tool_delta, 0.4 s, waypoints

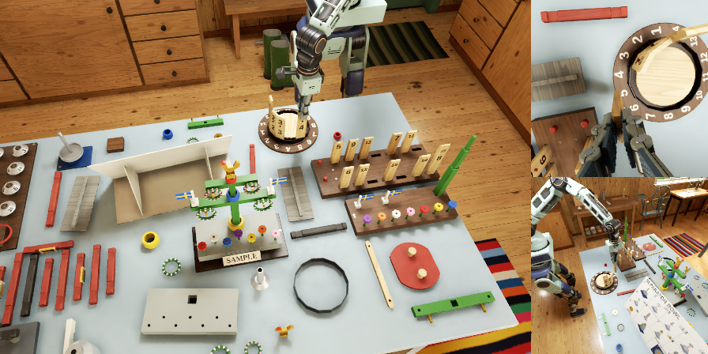R 127 931 934, 0 100 0, -25 0 97, 9. Base. Camera 1108, 0 81 58, 100 0 0

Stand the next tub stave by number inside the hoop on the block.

R527530528500500533491 B500500500
